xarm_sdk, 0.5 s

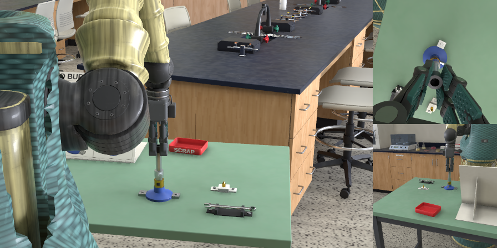R 606 -290 1010, 0 0 -100, 100 -6 0, 17. Camera -848 -328 1575, 95 -3 -32, -3 -100 0
arm.set_servo_cartesian([606.1, -289.8, 1010.1, -180.0, 0.0, 86.7])
arm.set_gripper_position(133)

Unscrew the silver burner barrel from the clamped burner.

arm.set_servo_cartesian([605.7, -289.2, 1010.6, -180.0, -0.1, 130.3])
arm.set_gripper_position(0)
